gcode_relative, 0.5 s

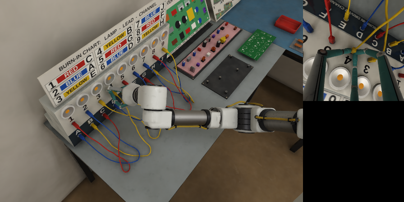R 737 -148 156, 77 -11 -63, 15 99 0, 6, tips 0 -12 198, 4 7 197, -3 7 197. Base. Camera 265 264 957, 32 -48 -82, -82 -57 1

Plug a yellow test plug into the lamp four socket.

G91 G1 X-19.4 Y2.6 Z5.4 A0.0 B0.0 C0.0 S8.5
M100 (thumb) 0.0 -34.6 14.2
M100 (index) 32.4 23.0 19.2
M100 (middle) -32.1 24.5 19.6
